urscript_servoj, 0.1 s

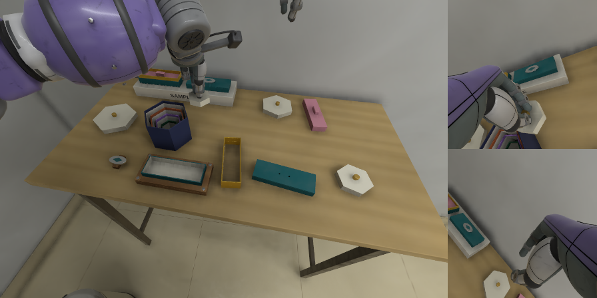R joints 134 46 -81 86 -105 82 -140, 618 -222 1153, 1 0 -100, 100 0 1, 15, tips 15 26 124, 15 67 125, 6 44 74, -10 40 66. L joints 118 17 -88 88 55 -81 75, 602 -18 990, 0 -1 -100, -100 -2 0, 4, tips 15 -37 124, 24 -54 125, 6 -57 125, -10 -42 56. Torso joints 409. Base. Camera 169 -12 1283, 62 -10 -78, -16 -99 0
servoj([2.3305, 0.8062, -1.4120, 1.5073, -1.8262, 1.4370, -2.4473]) # right
rq_move(216) # right
set_thumb([0.015, 0.026, 0.124]) # right
set_index([0.015, 0.067, 0.125]) # right
set_middle([0.006, 0.044, 0.074]) # right
set_ring([-0.010, 0.040, 0.066]) # right
servoj([2.0614, 0.3049, -1.5333, 1.5446, 0.9541, -1.4145, 1.3021]) # left
rq_move(245) # left
set_thumb([0.015, -0.037, 0.124]) # left
set_index([0.024, -0.054, 0.125]) # left
set_middle([0.006, -0.057, 0.125]) # left
set_ring([-0.010, -0.042, 0.056]) # left
set_torso([0.409])
set_base([0.000, 0.000, 0.0000])

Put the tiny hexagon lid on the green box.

set_middle([0.006, 0.043, 0.074]) # right
servoj([2.0603, 0.4402, -1.5365, 1.6642, 0.9478, -1.4483, 1.3559]) # left
rq_move(255) # left
set_thumb([0.017, -0.051, 0.120]) # left
set_index([0.022, -0.047, 0.123]) # left
set_middle([0.006, -0.049, 0.122]) # left
